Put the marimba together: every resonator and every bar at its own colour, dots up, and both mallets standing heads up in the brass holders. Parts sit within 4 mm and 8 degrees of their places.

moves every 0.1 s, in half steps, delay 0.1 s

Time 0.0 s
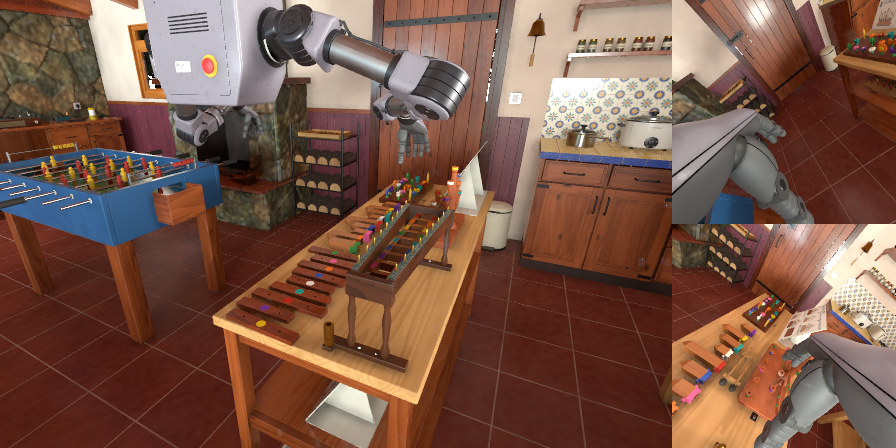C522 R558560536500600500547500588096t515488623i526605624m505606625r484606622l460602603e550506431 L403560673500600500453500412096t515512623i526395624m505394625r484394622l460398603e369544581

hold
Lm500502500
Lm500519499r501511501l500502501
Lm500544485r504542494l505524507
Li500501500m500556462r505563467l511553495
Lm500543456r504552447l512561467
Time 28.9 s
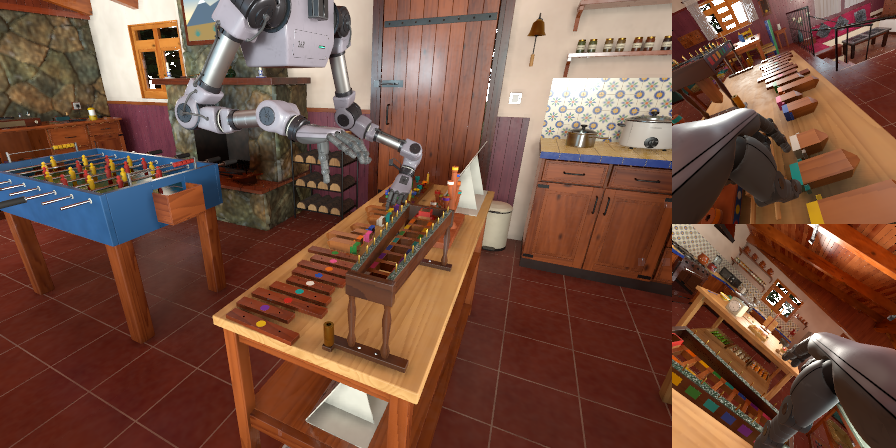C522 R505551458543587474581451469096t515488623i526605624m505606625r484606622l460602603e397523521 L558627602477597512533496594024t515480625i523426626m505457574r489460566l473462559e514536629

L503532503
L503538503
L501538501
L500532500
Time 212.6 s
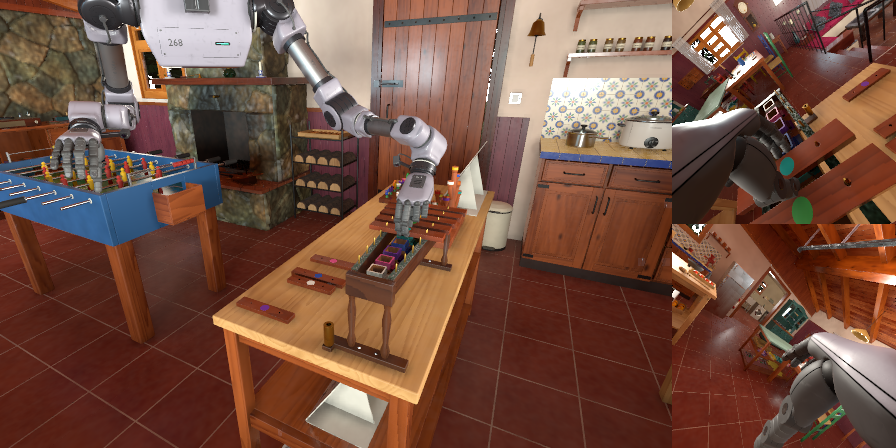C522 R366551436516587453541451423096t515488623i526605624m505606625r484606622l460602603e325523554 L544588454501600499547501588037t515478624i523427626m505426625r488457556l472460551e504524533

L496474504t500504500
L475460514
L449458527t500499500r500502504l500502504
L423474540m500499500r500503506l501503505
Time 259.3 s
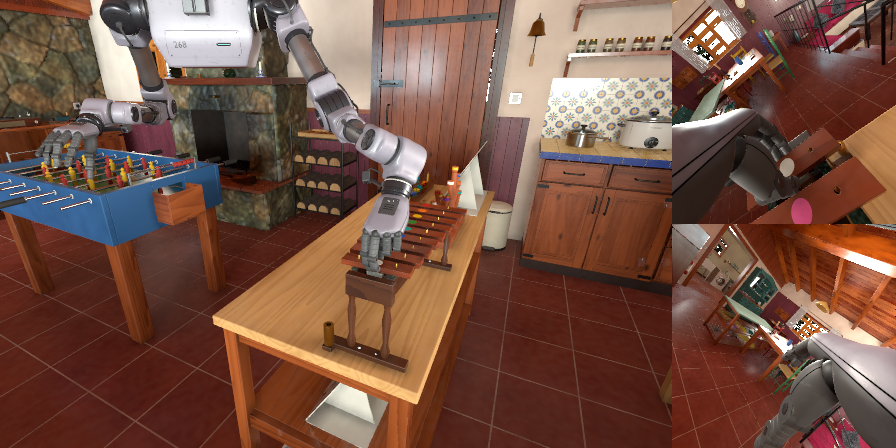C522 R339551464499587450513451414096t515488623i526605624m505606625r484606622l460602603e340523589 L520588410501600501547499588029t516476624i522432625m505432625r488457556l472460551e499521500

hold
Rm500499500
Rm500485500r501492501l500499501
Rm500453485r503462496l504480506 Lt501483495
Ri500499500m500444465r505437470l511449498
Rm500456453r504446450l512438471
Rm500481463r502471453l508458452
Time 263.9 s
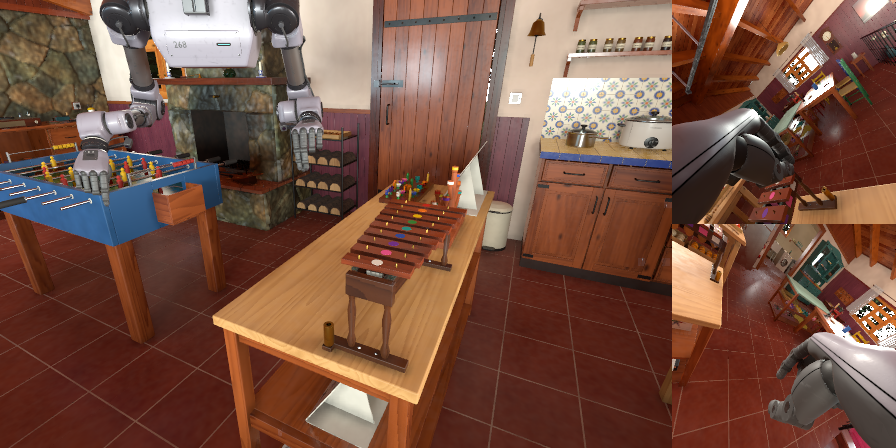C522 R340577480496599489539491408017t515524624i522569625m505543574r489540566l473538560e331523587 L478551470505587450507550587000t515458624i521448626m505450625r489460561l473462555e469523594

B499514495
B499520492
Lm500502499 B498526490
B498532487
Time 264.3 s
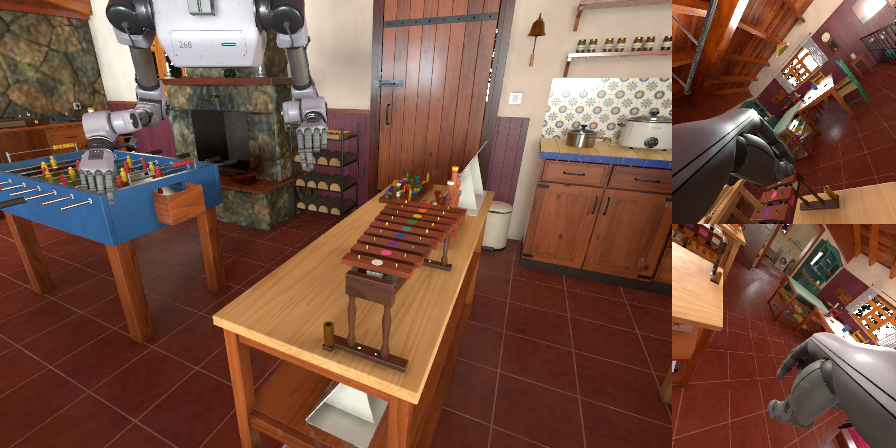C522 R345577482496599489537491408017t515524624i522569625m505543574r489540566l473538560e339523590 L483551469504587450508550586000t515458624i521448626m505450625r488459560l473461555e477523594

B498538485
B498543483
Lt500496498 B498547481
B498551480
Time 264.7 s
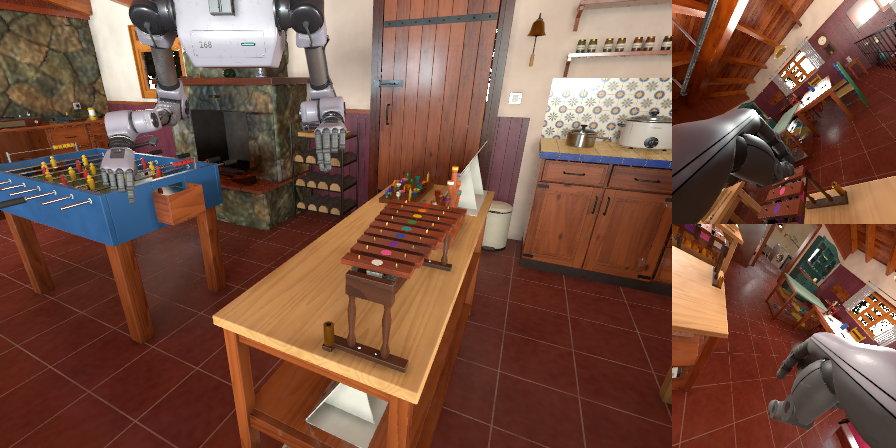C522 R359577486496599489533491406017t515524624i522569625m505543574r489540566l473538560e359523594 L496551467502587450512550586000t515458624i521448626m505450625r488459560l473461555e497523591

B497556478
Lt501496499 B497561476
Lt501495499i500503499 B497565474
B497568473
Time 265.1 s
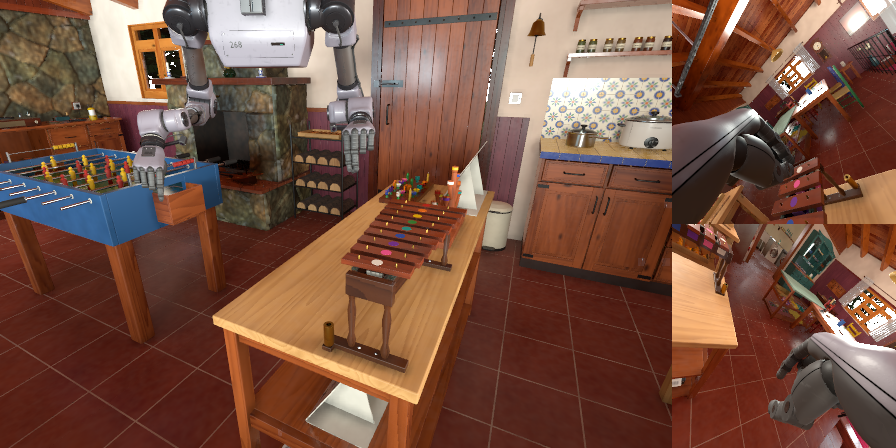C522 R382577492495599489526491404017t515524624i522569625m505543574r489540566l473538560e388523600 L518551462498587450519550585000t515458624i521448626m505450625r488459560l473461555e526523587

B497568473
B497572471
Lt500496499 B498573471
B498574470
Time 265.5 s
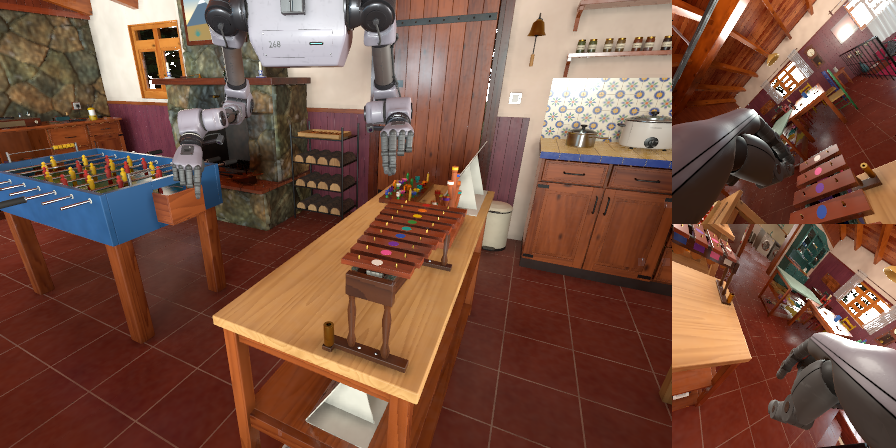C522 R408577496494599490517491402017t515524624i522569625m505543574r489540566l473538560e423523603 L540551455493587450526550583000t515458624i521448626m505450625r488459560l473461555e559523578

B497574470
B497574470
B497573471
B497573471
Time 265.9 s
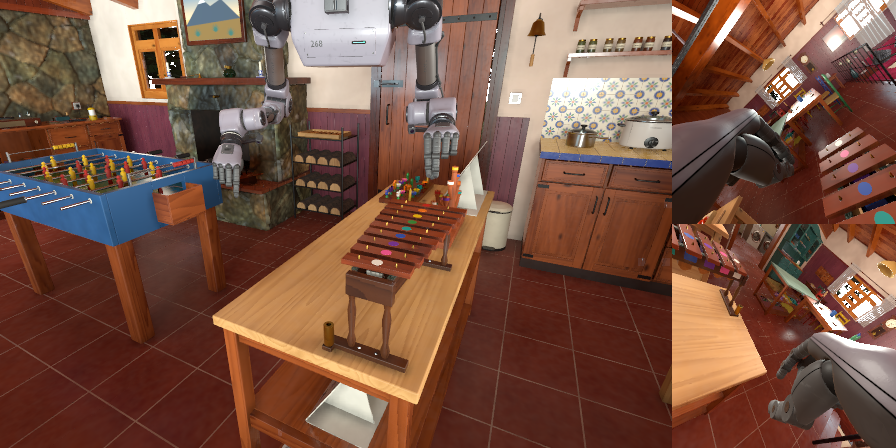C522 R432577498493599490510491401017t515524624i522569625m505543574r489540566l473538560e460523603 L560551446489587451532550581000t515458624i521448626m505450625r488459560l473461555e593523566

B497571472
B497569473
B497567473
B497564474
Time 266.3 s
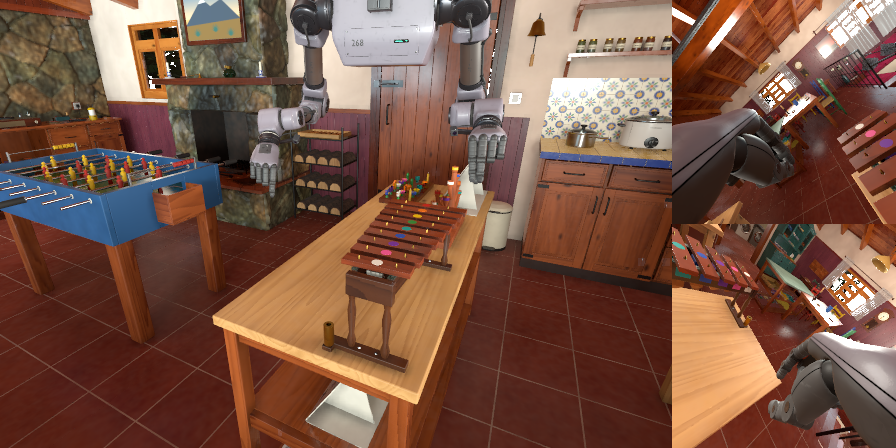C522 R458577498492599491501491400017t515524624i522569625m505543574r489540566l473538560e494523600 L582551435485587452539550578000t515458624i521448626m505450625r488459560l473461555e623523553

B497560476
B498557478
B498553479
B498547481
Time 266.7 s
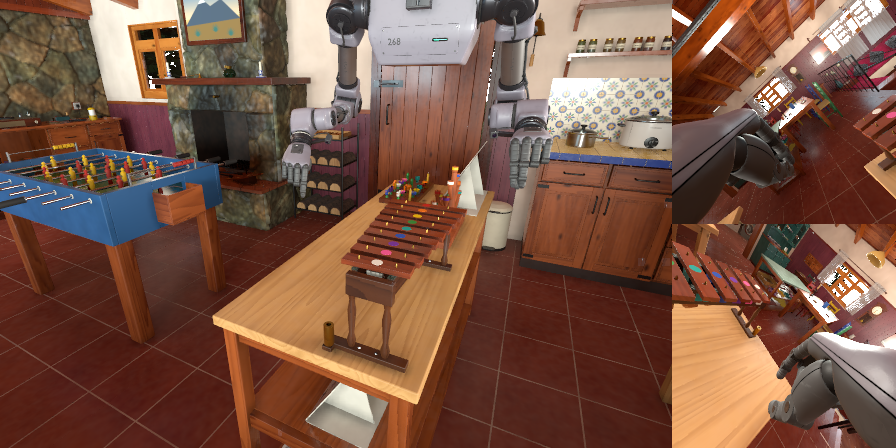C522 R482577495492599491493491401017t515524624i522569625m505543574r489540566l473538560e521523596 L601551423482587453545550574000t515458624i521448626m505450625r488459560l473461555e648523539

B498543483
B498537485
B498532487
B498525490
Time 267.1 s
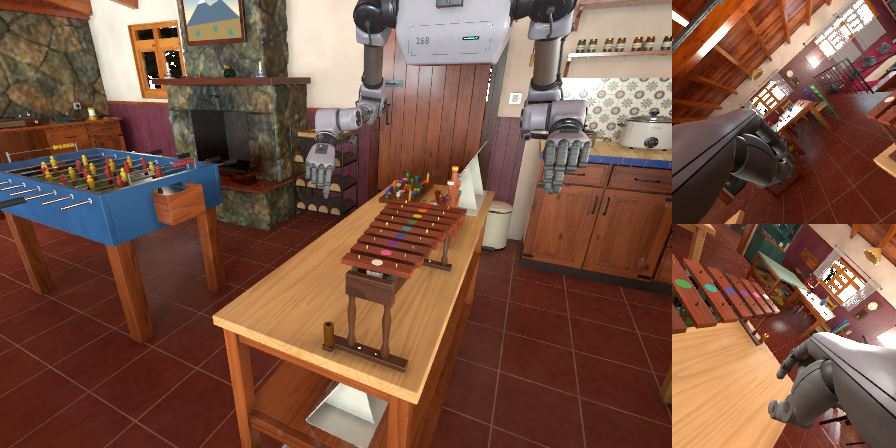C522 R496577493491599492489491401017t515524624i522569625m505543574r489540566l473538560e540523591 L611551416480587454548550572000t515458624i521448626m505450625r488459560l473461555e664523529

B499519492
B499514495
B499508497
hold
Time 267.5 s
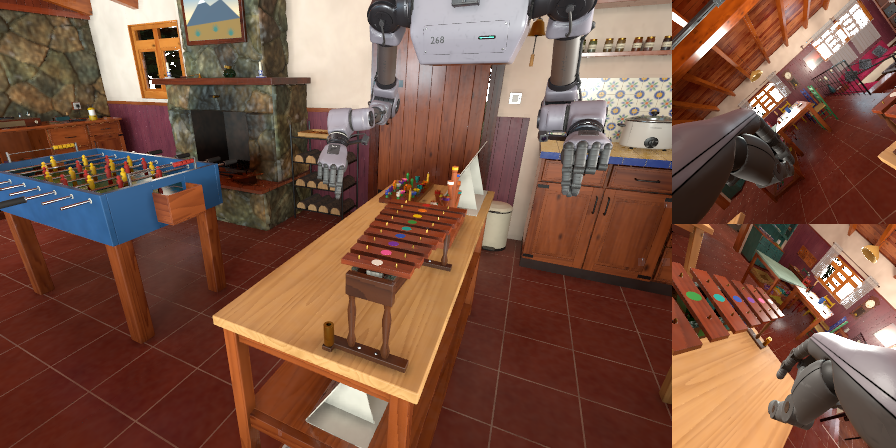C522 R501577492491599492487491401017t515524624i522569625m505543574r489540566l473538560e547523590 L615551413479587455550550571000t515458624i521448626m505450625r488459560l473461555e670523526

hold
hold
hold
hold
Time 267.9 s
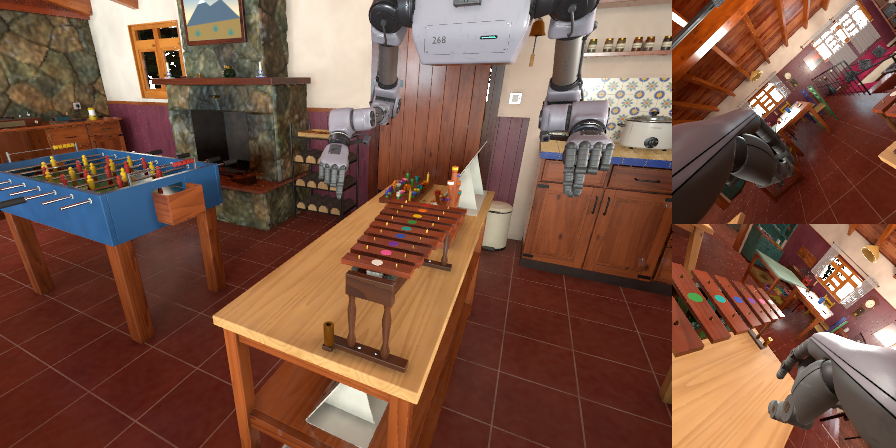C522 R501577493491599492487491401017t515524624i522569625m505543574r489540566l473538560e547523590 L615551413479587455550550571000t515458624i521448626m505450625r488459560l473461555e670523526

hold
R505500509500496497500
R512502522500492494500
R521510541502484490500
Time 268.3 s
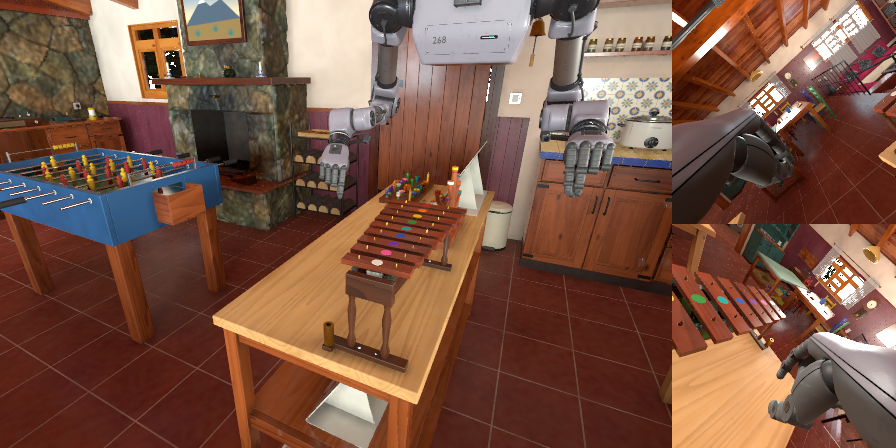C522 R502577495493599492490491401017t515524624i522569625m505543574r489540566l473538560e544520593 L615551413479587455550550571000t515458624i521448626m505450625r488459560l473461555e670523526

R530522554502476485500
R534530561502470482500
R537538567504468480500
R537544567504468478500
